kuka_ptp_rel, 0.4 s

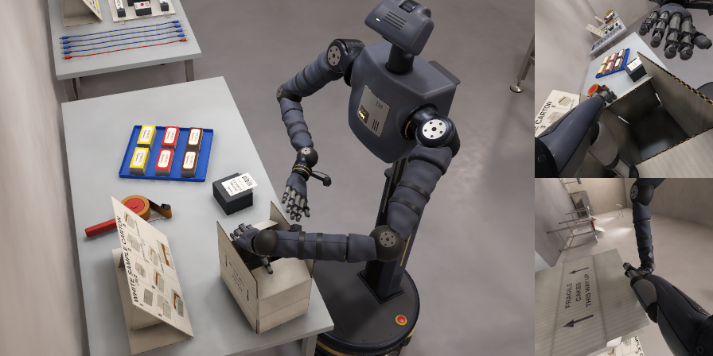R joints 18 38 -72 120 -49 -32 44, 420 15 240, 77 22 -60, 20 81 56, 26, tips 56 104 74, 26 140 102, 5 150 106, -17 145 97, -40 125 83. L joints 60 30 -68 70 100 -69 -61, 563 103 228, -7 -2 -100, 0 100 -2, 96, tips 15 36 106, 21 -129 107, 4 -131 108, -13 -130 104, -30 -124 85. Torso joints 869. Base. Camera 1073 1051 1648, -35 -61 -71, -88 47 2

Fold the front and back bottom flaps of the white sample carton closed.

R: PTP_REL {A1 -10.01, A2 -11.06, A3 16.83, A4 -13.02, A5 -29.52, A6 26.19, A7 17.36}
R: GRIP(25.5)
R: SET_index({index_x -0.1, index_y -2.0, index_z 2.0})
L: PTP_REL {A1 -3.17, A2 -2.46, A3 -0.02, A4 -5.60, A5 -0.54, A6 2.06, A7 -5.10}
L: SET_middle({middle_x -1.0, middle_y 0.3, middle_z -0.6})
